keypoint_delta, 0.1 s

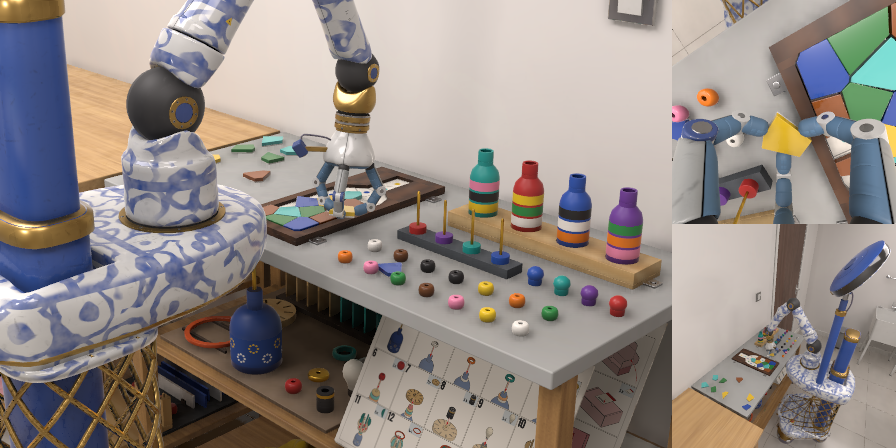R 11 669 1753, -9 99 -13, 20 15 97, 36, tips 0 -27 132, 22 13 132, -23 13 132. Base. Camera 708, 0 36 93, 100 0 0

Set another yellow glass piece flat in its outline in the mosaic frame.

R521503565519503511476495482t500502499i497498499m503498499 B500500500
